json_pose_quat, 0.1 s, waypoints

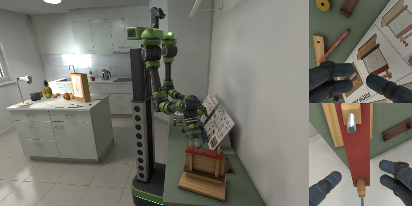R 519 -564 1103, 42 22 -88, 2 97 25, 52, tips 0 -35 145, 12 34 146, -12 34 146. L 465 29 950, 28 -27 -92, 74 67 3, 14, tips 0 15 128, 12 -16 130, -12 -16 130. Base. Camera 583 -1400 1618, -36 88 -32, 93 37 -3
{"right": {"position": [0.519, -0.564, 1.103], "rotation": [0.211, 0.037, 0.969, 0.122], "gripper": 0.052, "thumb": [0.000, -0.035, 0.145], "index": [0.012, 0.034, 0.146], "middle": [-0.012, 0.034, 0.146]}, "left": {"position": [0.465, 0.029, 0.950], "rotation": [0.187, 0.402, 0.894, -0.067], "gripper": 0.014, "thumb": [0.000, 0.015, 0.128], "index": [0.012, -0.016, 0.130], "middle": [-0.012, -0.016, 0.130]}, "base": [0.000, 0.000, 0.000]}

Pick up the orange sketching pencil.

{"right": {"position": [0.518, -0.563, 1.102], "gripper": 0.053, "thumb": [0.000, -0.036, 0.145], "middle": [-0.012, 0.035, 0.146]}, "left": {"position": [0.463, -0.004, 0.920], "rotation": [0.154, 0.495, 0.852, -0.067], "gripper": 0.017, "thumb": [0.000, 0.018, 0.130]}}
